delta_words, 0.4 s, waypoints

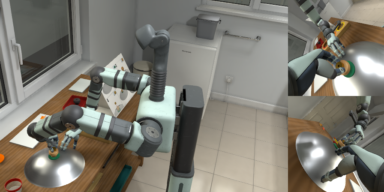R -323 1088 1234, -26 87 -42, -46 -49 -74, 80, tips 13 -7 104, 20 86 105, 5 86 105, -8 33 56. L -378 1018 1145, 1 100 -1, -27 -1 -96, 18, tips 17 -24 104, 18 -56 105, 4 -54 105, -8 -36 47. Base. Camera 1131, 4 51 86, 100 -7 0

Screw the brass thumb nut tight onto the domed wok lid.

R right 2 down 8 away 1 tipaway 1 tipright 1 close 15t500500500i500500500m499487501r500500500 L left 1 cw 19 close 16t495471487i499520493m501514493r499499500 B500500500
